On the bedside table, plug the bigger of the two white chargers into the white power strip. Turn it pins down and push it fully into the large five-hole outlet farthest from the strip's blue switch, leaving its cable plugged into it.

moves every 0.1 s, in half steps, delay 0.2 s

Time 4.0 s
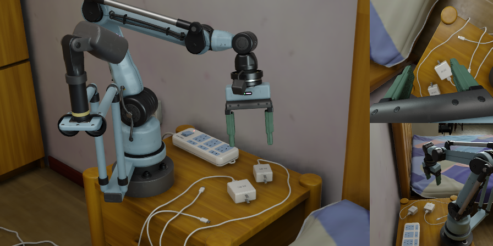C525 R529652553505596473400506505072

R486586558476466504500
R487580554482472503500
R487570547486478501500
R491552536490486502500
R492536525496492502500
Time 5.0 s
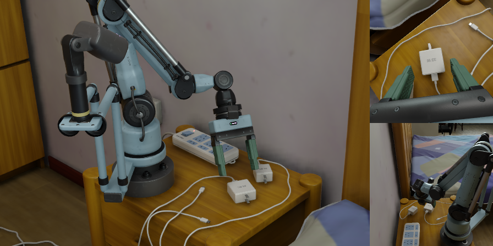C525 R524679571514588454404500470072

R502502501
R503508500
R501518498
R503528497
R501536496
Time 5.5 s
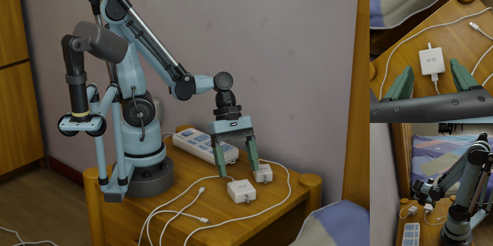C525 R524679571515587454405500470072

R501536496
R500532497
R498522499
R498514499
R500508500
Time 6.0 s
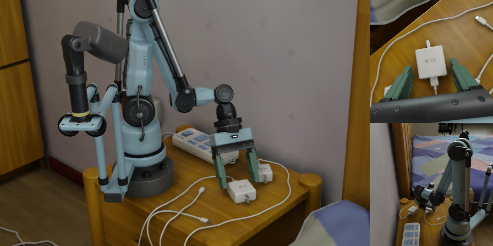C525 R525688570515587454405500470072

hold
hold
R499498502500500500470
hold
R500500500
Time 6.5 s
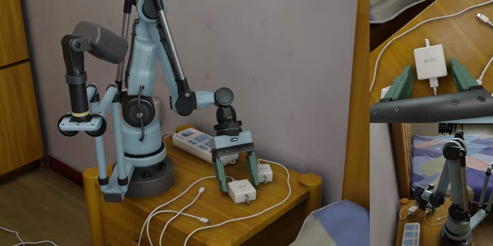C525 R524689570515587454405500470072

hold
hold
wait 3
R499490502503500503500
R499478507509498505500
R495464519518494510500
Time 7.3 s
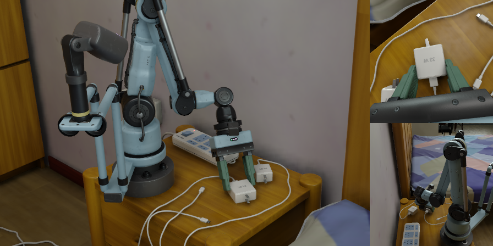C525 R524689570515587454405500470054

R492456535527490514500
R488452549533486520500
R485452563539484522500
R481454573543484523500
R479458579546484525500
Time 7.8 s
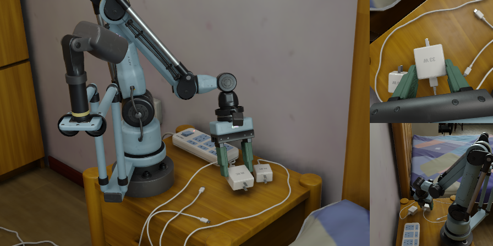C525 R523681576508595470407496464054

R479464579546484525500
R479468579546484525500
R479474579546484525500
R478478580546484525500
R479484576545484527500
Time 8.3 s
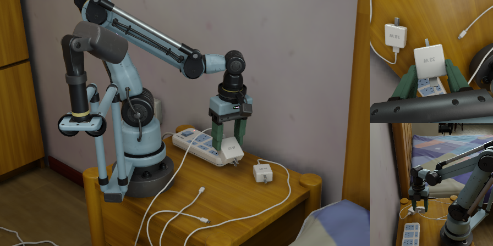C525 R518671595489599507414494450054

R480488572544484526500
R484498560541486523500
R486506545534488518500
R491512529525492513500
R494514516515494510500
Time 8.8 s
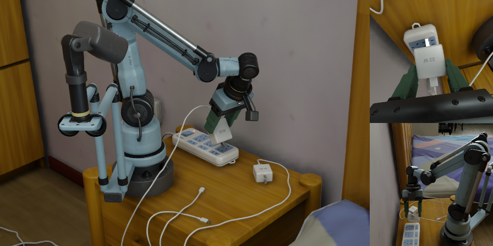C525 R513667613466586539422498437054

R498512506
hold
R500500500501500498500
hold
hold
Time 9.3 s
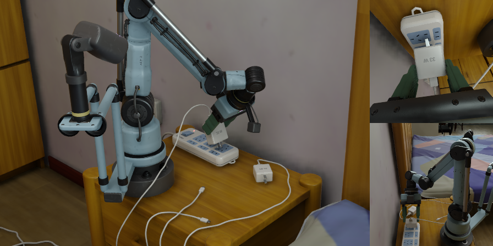C525 R511670617458577547426500433054

R501504498
R501508498
R501510498
R500508500
R499504502
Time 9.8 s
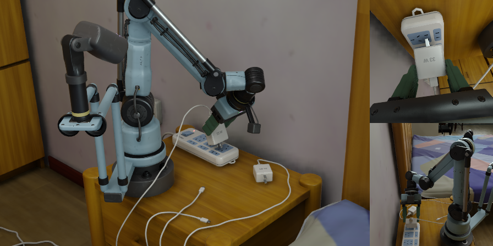C525 R511670617458577548426501433054

R496502502
R498502499
R503500497502500501500
hold
hold
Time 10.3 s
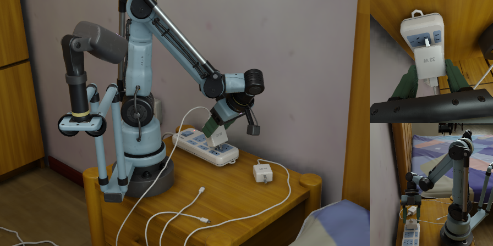C525 R511671617458577548426501433054

hold
R501500498498502499509
R503502500
R508502494
R512504489497500497500
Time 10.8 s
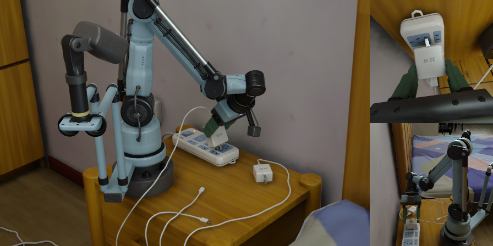C525 R511671617458577549425501434054

R516504484495500496500
R514506486495500496500
R514506486495502496500
R513506485
R508504491497500497500
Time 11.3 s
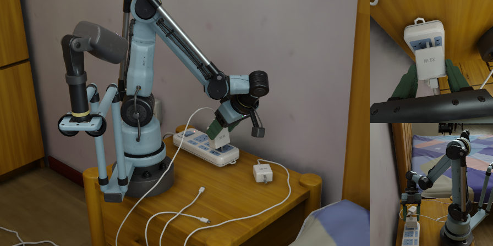C525 R514672614459578547425501433054

R504502495
hold
hold
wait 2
R500502500500500500490
hold
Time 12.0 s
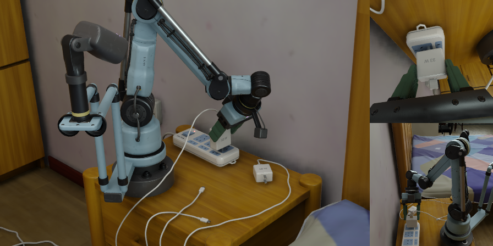C525 R516673612460579546425501434054

R500506500
R500512500
R500518500
R500522500
R500524500
R500526500
R499528502
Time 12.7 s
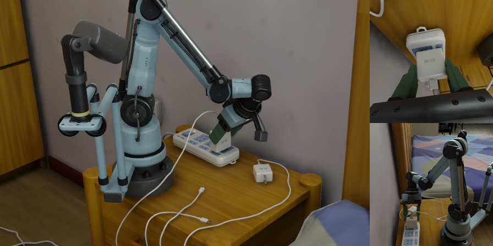C525 R516674612459579546425501434054

R499530502
hold
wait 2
R499512502
R499506502495502496518
R499504502
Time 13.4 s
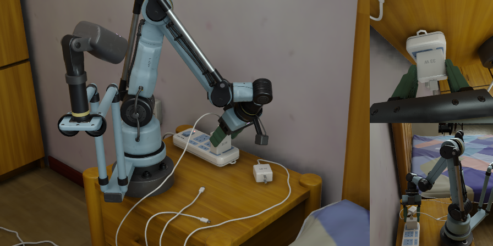C525 R516676612459578547425500434054

hold
R499504502498500499500
hold
hold
R501498498498500499500
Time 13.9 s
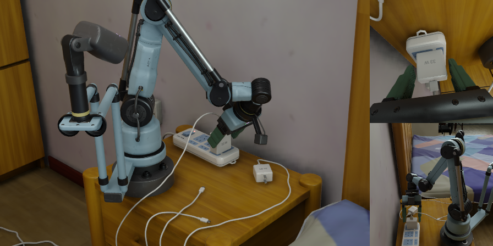C525 R516677612459579546425500434072

R504490495497500497500
R508480491495500496500
R515460481492498494500
R522440474489498491500
R522428467485500487500
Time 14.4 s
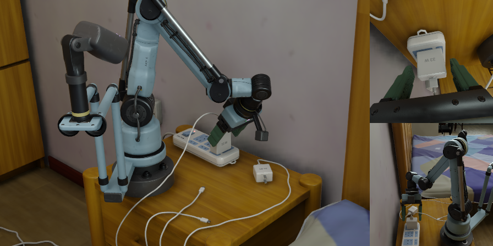C525 R517674611461581544425500434072

R516424462483500483500
R504428451480502481500
R489434444478504482500
R474446437480504483500
R465458435481504485500
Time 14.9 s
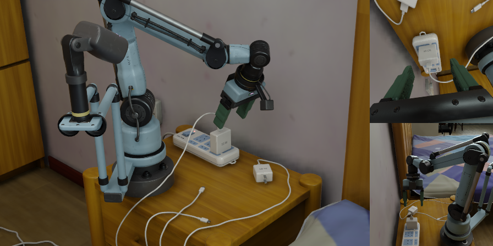C525 R520657602472590532425500434072

R465474445486502489500
R472486461491502492500
R485496480
hold
R498500499
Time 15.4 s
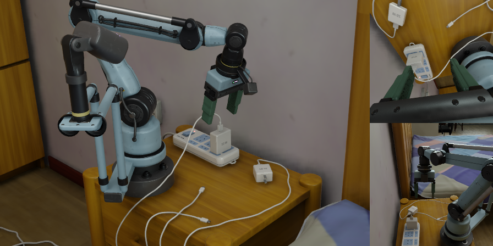C525 R513649589482596522423500436072

hold
hold
hold
hold
hold
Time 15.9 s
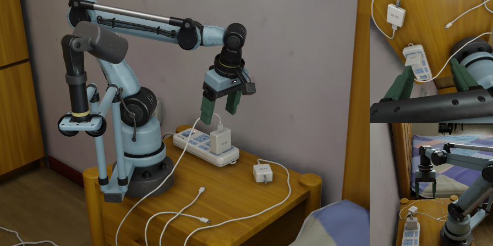C525 R513649589482596522423500436072

hold
hold
hold
hold
hold
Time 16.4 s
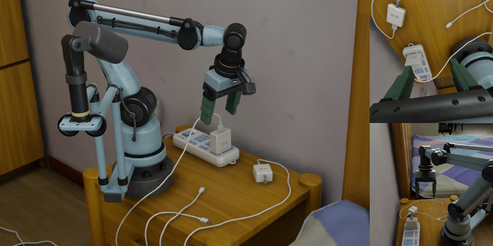C525 R513649589482596522423500436072

done
